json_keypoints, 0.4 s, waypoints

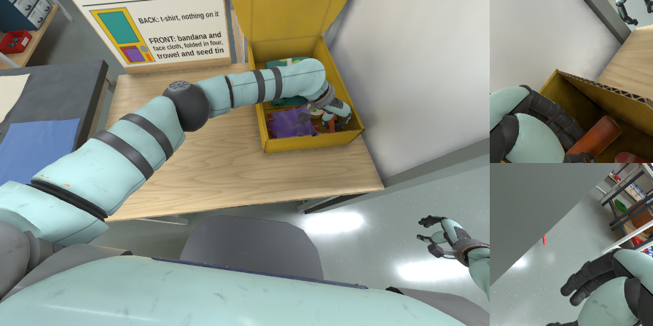R 231 -503 722, -1 0 -100, 88 -47 -1, 30, tips 13 18 105, 18 61 106, 3 61 106. L 503 -221 821, -1 -19 -98, 4 98 -19, 14, tips 13 -25 104, 18 -51 105, 4 -52 105. Base. Head 7 55. Camera 166 6 1270, 38 7 -92, 11 -99 -3
{"right": {"points": [232.0, -503.3, 842.4, 208.5, -491.6, 722.7, 253.0, -515.1, 722.2], "thumb": [12.6, 18.0, 104.6], "index": [17.9, 60.9, 105.6], "middle": [3.1, 60.9, 105.6]}, "left": {"points": [504.3, -198.3, 938.8, 503.6, -204.9, 817.8, 502.4, -237.9, 824.3], "thumb": [13.0, -25.0, 104.1], "index": [17.7, -50.9, 105.5], "middle": [3.8, -51.5, 104.9]}, "base": [0.0, 0.0, 0.000], "head": [0.116, 0.968]}

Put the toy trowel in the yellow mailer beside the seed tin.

{"right": {"points": [232.1, -503.2, 842.4, 208.5, -491.6, 722.6, 253.1, -515.2, 722.2], "thumb": [12.9, 18.1, 104.1], "middle": [3.2, 61.1, 105.7]}, "left": {"points": [504.1, -199.6, 928.4, 503.2, -213.0, 808.7, 502.5, -232.6, 812.6], "thumb": [14.3, -36.1, 101.0], "index": [17.3, -43.5, 103.1], "middle": [3.2, -47.8, 103.8]}, "base": [-0.1, 0.1, 0.000]}
